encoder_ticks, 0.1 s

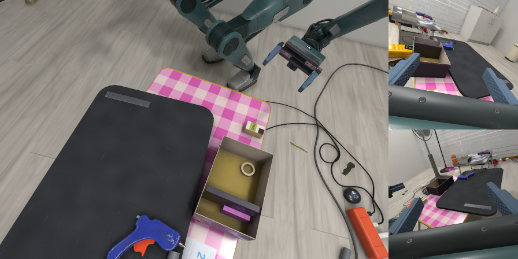R joints 11 33 -21 109 -73 48 -64, 441 -62 583, 29 96 -7, 96 -29 -3, 110. L joints -67 86 -29 121 -79 -98 -24, 209 452 485, 95 29 -8, 30 -95 12, 110. Torso joints 17. Camera 669 667 875, -32 -40 -86, -85 52 8
2172,2427,1804,3292,1213,2590,1315,110,1288,3023,1721,3425,1147,934,1777,110,17

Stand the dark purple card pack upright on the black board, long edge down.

2169,2425,1804,3289,1214,2591,1308,110,1306,3107,1714,3442,1261,934,1886,110,20
